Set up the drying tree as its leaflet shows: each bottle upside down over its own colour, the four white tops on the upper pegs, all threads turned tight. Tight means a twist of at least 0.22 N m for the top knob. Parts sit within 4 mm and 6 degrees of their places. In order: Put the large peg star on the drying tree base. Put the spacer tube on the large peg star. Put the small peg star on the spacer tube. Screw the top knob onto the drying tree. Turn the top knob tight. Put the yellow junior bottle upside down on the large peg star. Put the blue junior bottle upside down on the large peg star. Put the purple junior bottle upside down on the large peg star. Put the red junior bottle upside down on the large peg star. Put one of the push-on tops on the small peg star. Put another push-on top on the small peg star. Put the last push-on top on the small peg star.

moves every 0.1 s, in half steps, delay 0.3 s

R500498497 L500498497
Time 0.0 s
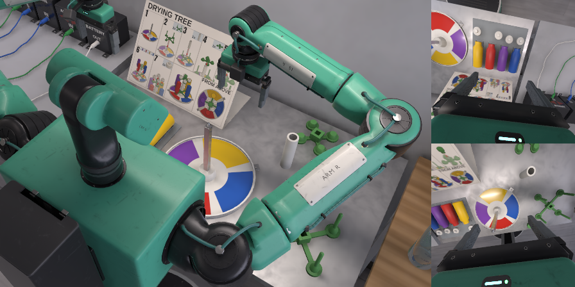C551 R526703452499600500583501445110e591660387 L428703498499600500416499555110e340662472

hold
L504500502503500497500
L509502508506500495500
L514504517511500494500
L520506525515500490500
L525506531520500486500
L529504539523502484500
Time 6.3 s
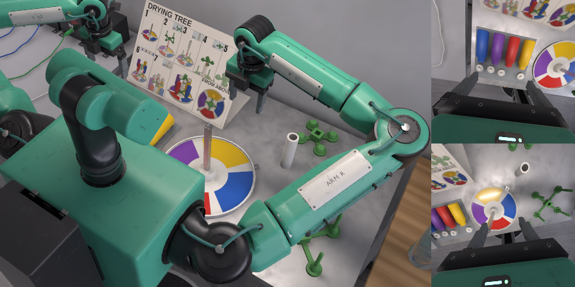C551 R532708443500600500579500438070e597663378 L433718489500600500585500447110e341671475

R552546414500520500500
R550546416500522500500
R550548416500522500500
R550548416500520500500
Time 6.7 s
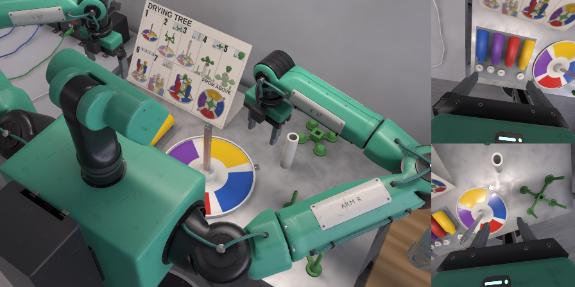C551 R541717428500600501570501428051e604667364 L433718489500600500585500447110e341671475

R552548414499520498500e511532390
R551546417497522500500e505528388
R551548417498522501500
R549548417500520500500
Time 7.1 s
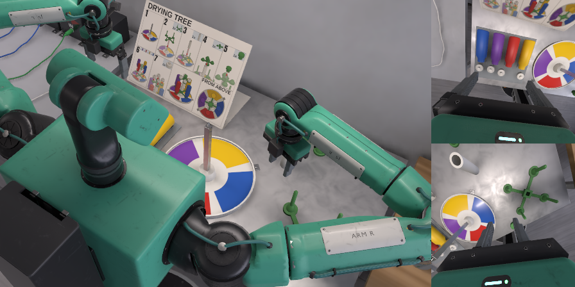C551 R552728410500600501558501418044e610675341 L433718489500600500585500447110e341671475

R549546417499520498500
R550546418499522498500
R550546418500522500500
R544544424500518500500
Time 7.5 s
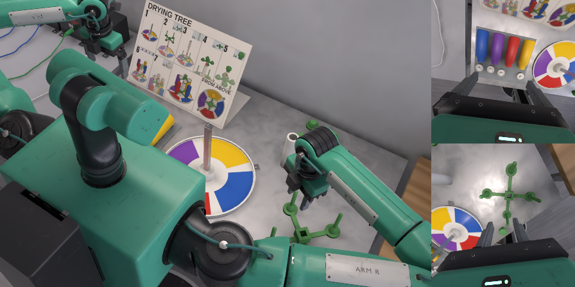C551 R563739393500600501544501410044e610682315 L433718489500600500585500447110e341671475

R538538433499516498500
R529528450499512498500
R522518467499508498500
R512510480500506500500
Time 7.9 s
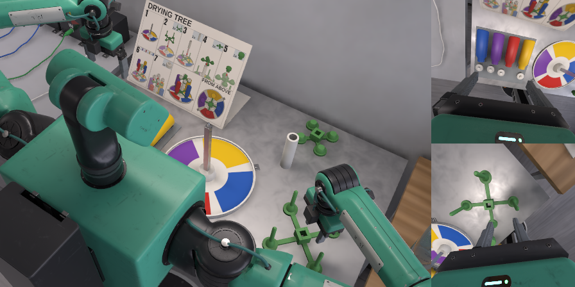C551 R575750375500600500529500404044e600688286 L433718489500600500585500447110e341671475

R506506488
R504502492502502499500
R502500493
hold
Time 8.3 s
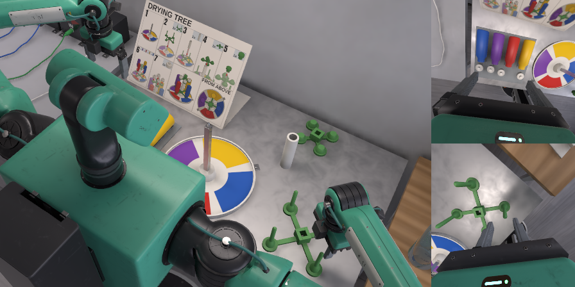C551 R578753370500600500524500403044e596689280 L433718489500600500585500447110e341671475

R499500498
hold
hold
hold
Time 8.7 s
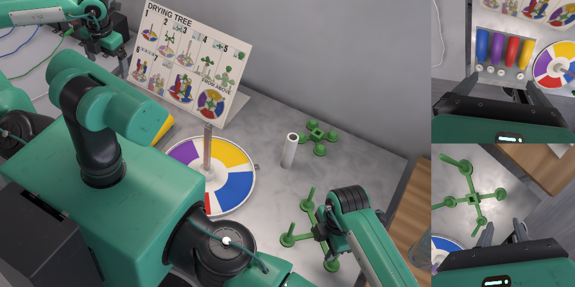C551 R578753369500600501524501403044e595689278 L433718489500600500585500447110e341671475

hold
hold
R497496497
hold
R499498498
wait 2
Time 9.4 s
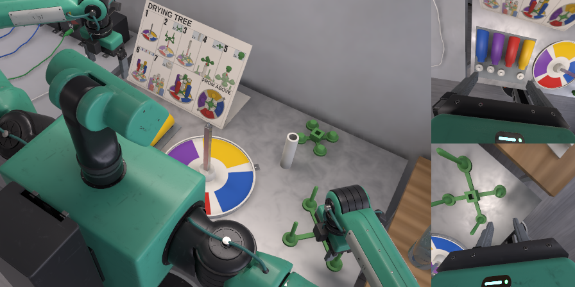C551 R578753369500600501524500403044e595689278 L433718489500600500585500447110e341671475

R510498502
R524498504500502500500
R544498510
R560500513498504501500
R557506513
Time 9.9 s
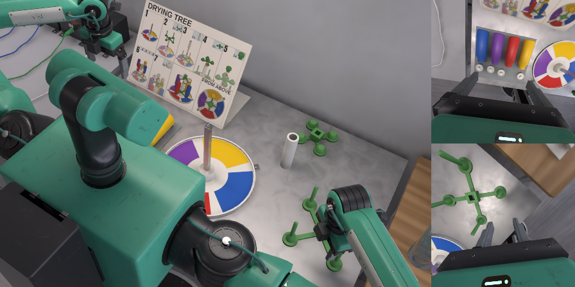C551 R580753369500600501524500403044e595689278 L433718489500600500585500447110e341671475

R543516509499502498500
R521532504
R506546501
R500554500
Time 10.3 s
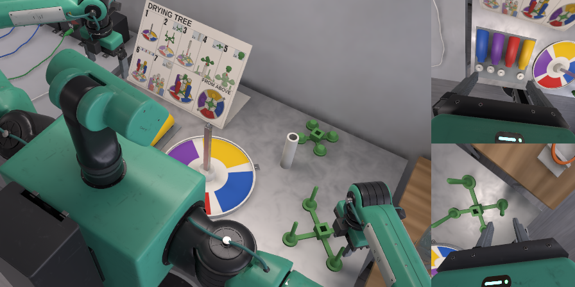C551 R592754372500600499521500402044e597689281 L433718489500600500585500447110e341671475

R499558498
R499558498
R496556498
R497544500
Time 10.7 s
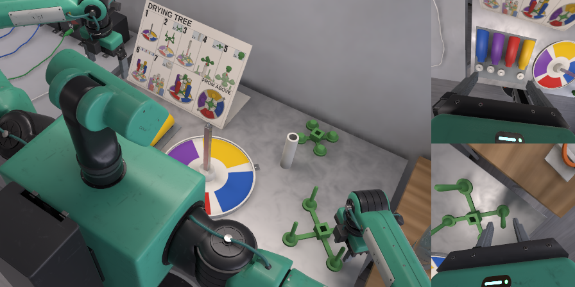C551 R593764373500600499521499402044e598689282 L433718489500600500585500447110e341671475

R499530498
R499514498
hold
R499498498
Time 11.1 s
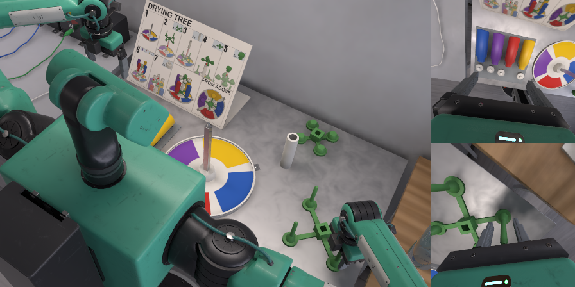C551 R593775373500600499521499402044e599691285 L433718489500600500585500447110e341671475

R499498498500500500460
R499498498500500500460
R499498498500500500460
R499498498500500500477
R499500498500500500500
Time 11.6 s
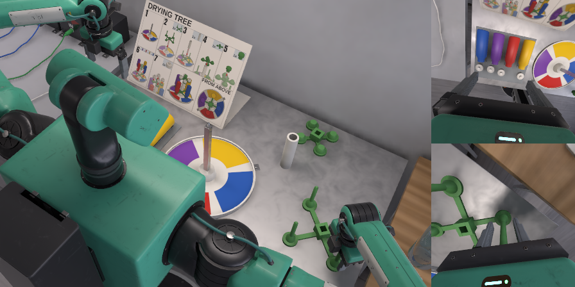C551 R593777373500600499521499402034e600691286 L433718489500600500585500447110e341671475

hold
hold
R499498498
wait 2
R499484498
R499468498
R497440503500496500500
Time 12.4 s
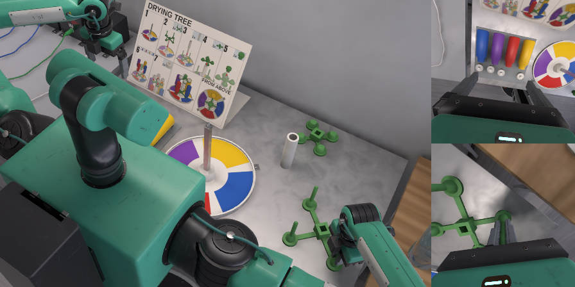C551 R593777373500600500521500402012e599691286 L433718489500600500585500447110e341671475

R492418506500492500500
R478406518500488500500
R463406530500486500500
R450414543500484500500e524488545 Le500500500
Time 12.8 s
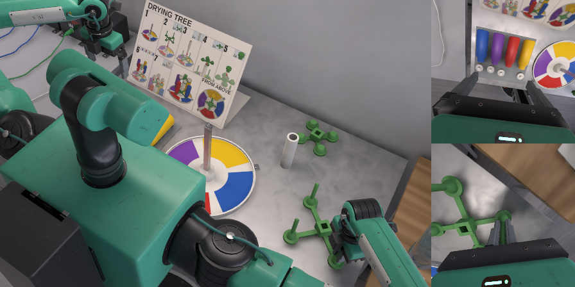C551 R593768373500600499523499403012e598690284 L433718489500600500585500447110e341671475

R442422552501482502500
R438430553501482502500
R432436555501482502500
R430436557502482499500
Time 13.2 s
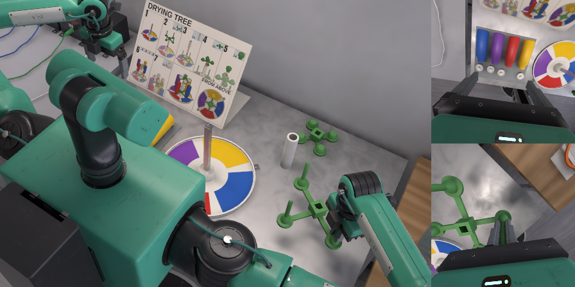C551 R584749380501600499534499406012e603687292 L433718489500600500585500447110e341671475

R433436557500484500500e527464597
R431434558501482502500
R431434558501482502500
R434436556501482502500
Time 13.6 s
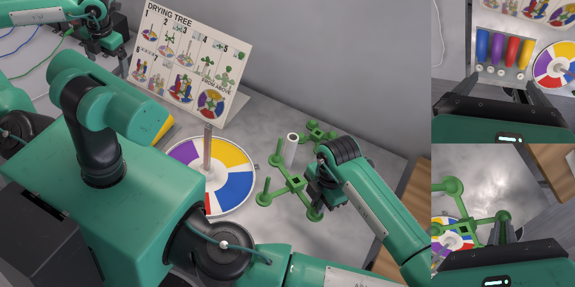C551 R572737391501600499545499411012e608684306 L433718489500600500585500447110e341671475

R434436556501482502500e498454602
R432438555500482500500e490450606
R432436555500482500500e484450603
R433436557501482502500e477456599
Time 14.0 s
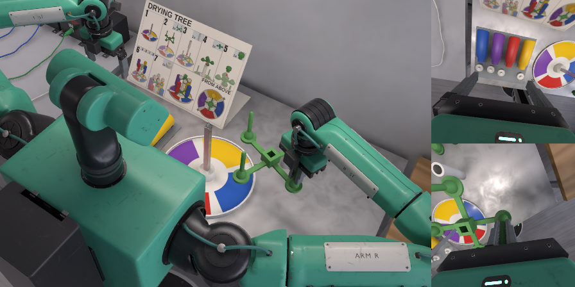C551 R557723404501600499557499418012e611675329 L433718489500600500585500447110e341671475

R433438557503482500500e470454594
R430446559503480500500
R429458558501478502500
R439486549501476502500
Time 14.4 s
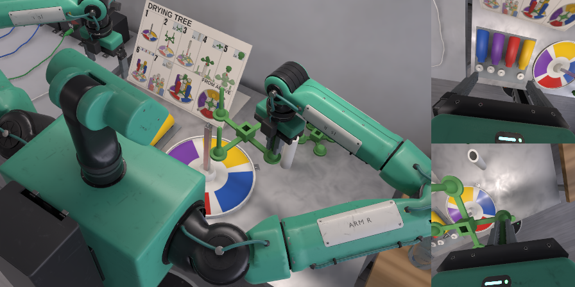C551 R543709416501600498567498426012e607664351 L433718489500600500585500447110e341671475

R453514538501476502500
R474530521501484502500e488510536
R488534507501490502500 L502498496
R496526498503494500500
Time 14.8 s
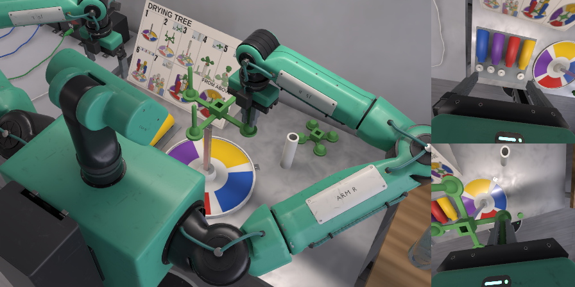C551 R528701428501600499579498438012e599658371 L432718489500600500585500447110e341671475

R500516497501496502500
R500508497
R500506497
hold
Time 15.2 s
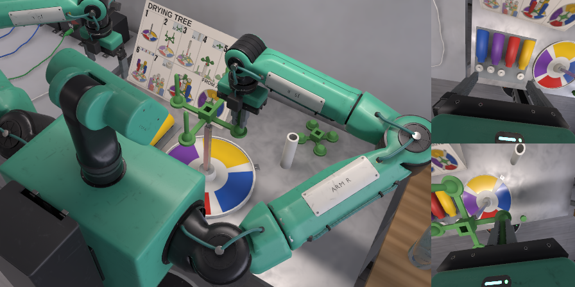C551 R524708432501600500584499446012e597660376 L433718489500600500585500447110e341671475

hold
hold
hold
hold
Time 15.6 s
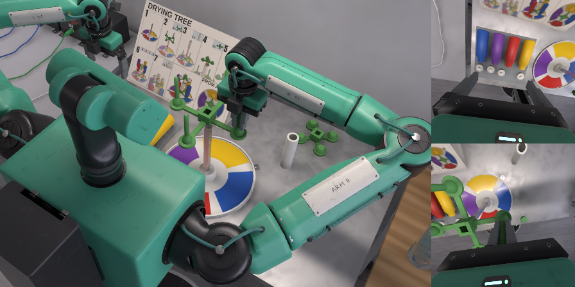C551 R524709432501600499584499446012e597661376 L433718489500600500585500447110e341671475

hold
hold
R502498496
hold
R502498496
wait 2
R502508496501500502500
R505520496503500503500
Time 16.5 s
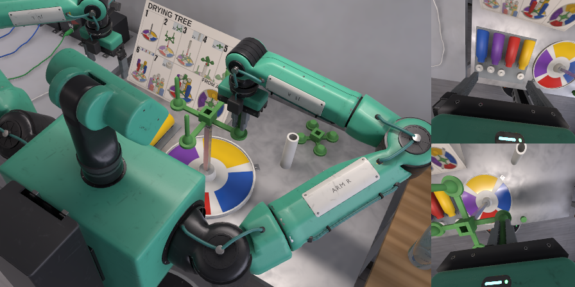C551 R525710432501600499584499446012e598661376 L433718489500600500585500447110e341671475

R505528496
R502528496
R499530498
R499534498503500500500
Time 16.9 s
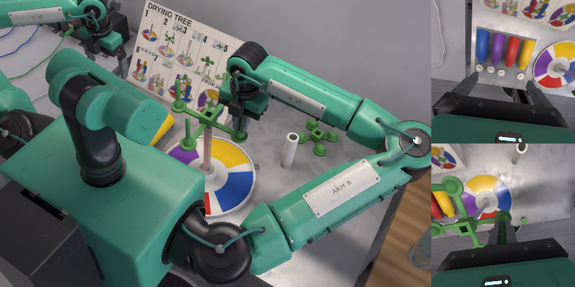C551 R525713431500600500584500446012e599664375 L433718489500600500585500447110e341671475

R500552497
R502570496e505536503
R500582497e505542506
R499586496e502548509
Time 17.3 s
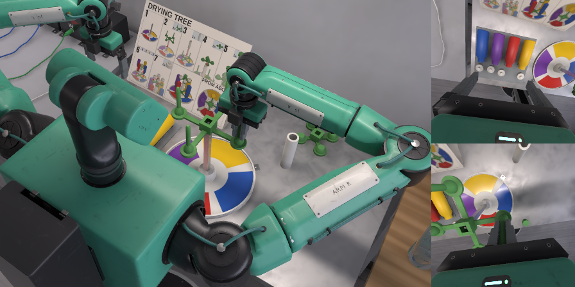C551 R525720432500600500584500446012e599667376 L432718489500600500585500447110e341671475

R499590496e502552509
R499590496e504550505
R499588496
R500588497
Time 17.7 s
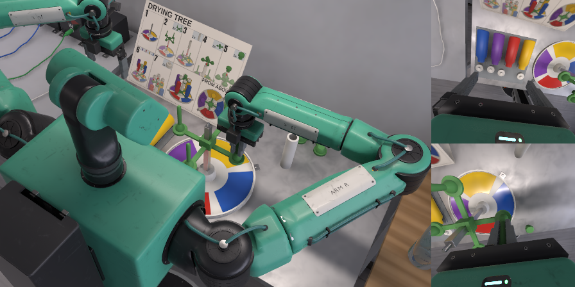C551 R525742432500600500584500446012e600679378 L433718489500600500585500447110e341671475

R500576497
R500560497
R500540497
R500522497
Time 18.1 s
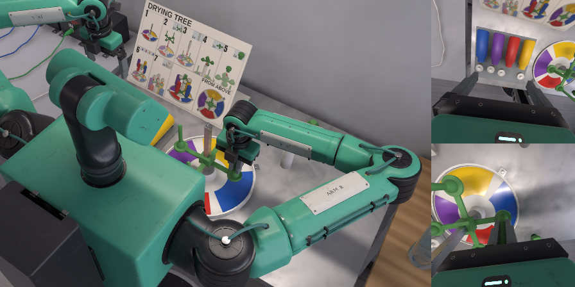C551 R525758432500600500584500446012e600687379 L433718489500600500585500447110e341671475

hold
R500500497
hold
hold
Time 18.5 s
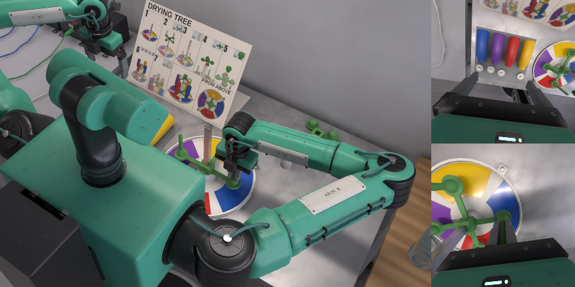C551 R525767431500600501584501446012e600693380 L433718489500600500585500447110e341671475

R500498497500498500530
hold
hold
hold
hold
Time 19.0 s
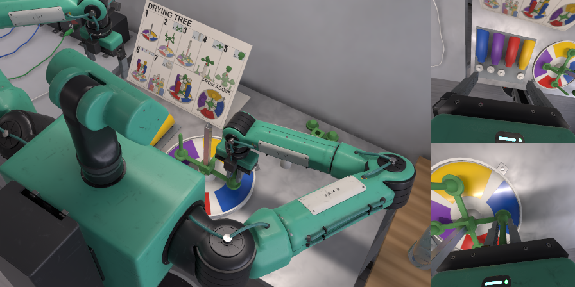C551 R525767431500600500584501446032e600693379 L433718489500600500585500447110e341671475

hold
R500486497
R500470497
R502450499
R500436497
R499426498e500452497
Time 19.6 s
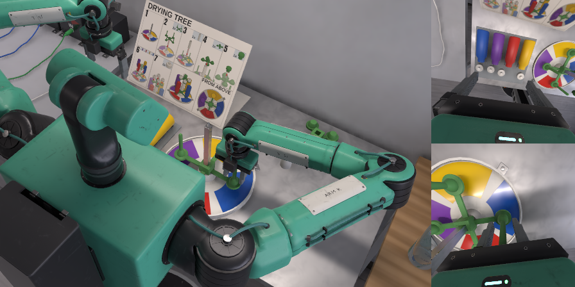C551 R525766431500600500585501447042e600693379 L433718489500600500585500447110e341671475

R502426499500500500520
R507434502
R519450508
R545470523
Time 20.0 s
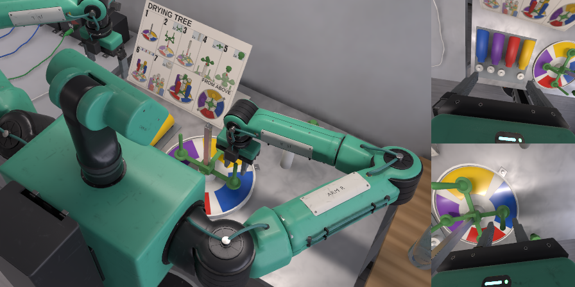C551 R525753431500600501585501447042e601685379 L433718489500600500585500447110e341671475

R570486539
R586498549
R591504552
R591504552499500498500e504502492
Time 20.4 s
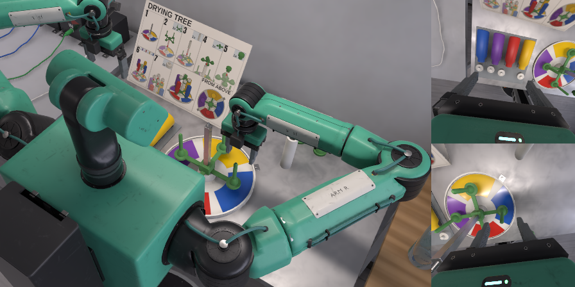C551 R530742434500600501585501447062e602679375 L432718489500600500585500447110e341671475

R588504552
R582504547
R570506539
R554502528
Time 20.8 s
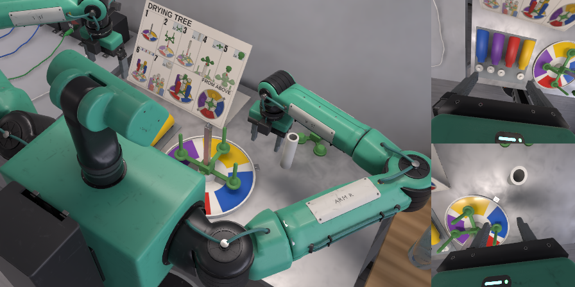C551 R549742445499600500585501447062e604681371 L433718489500600500585500447110e341671475

R535500518
R522500511
R513500507
R508498504
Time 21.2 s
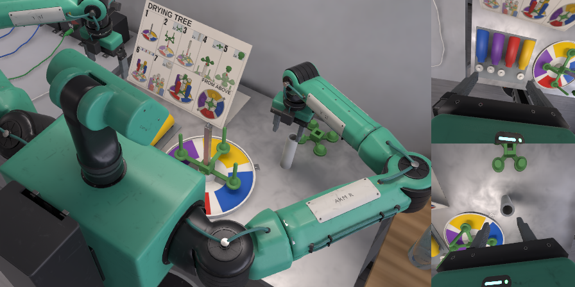C551 R564743455499600500585500447062e604682371 L433718489500600500585500447110e341671475

R504498502
hold
hold
hold
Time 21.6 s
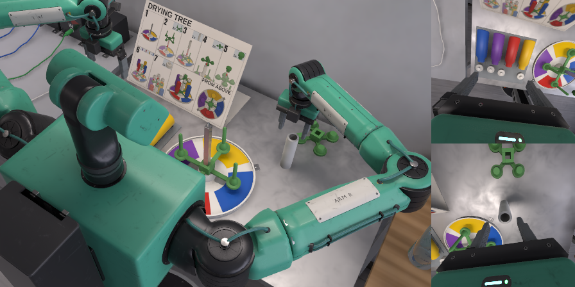C551 R567744457500600500585500447062e604682372 L433718489500600500585500447110e341671475

R505510496
R509524495
R509542495
R506554498
